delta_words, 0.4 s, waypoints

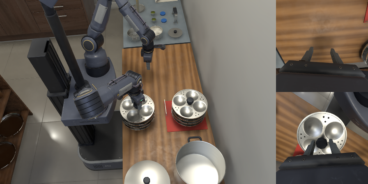R -92 1124 723, 0 100 0, -59 0 80, 48. L -16 1155 1043, 0 100 0, -16 0 -99, 60. Base. Camera 1276, -6 81 58, 100 7 0

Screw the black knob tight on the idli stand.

R right 0 ccw 15 close 48 L right 0 close 1 B500500500
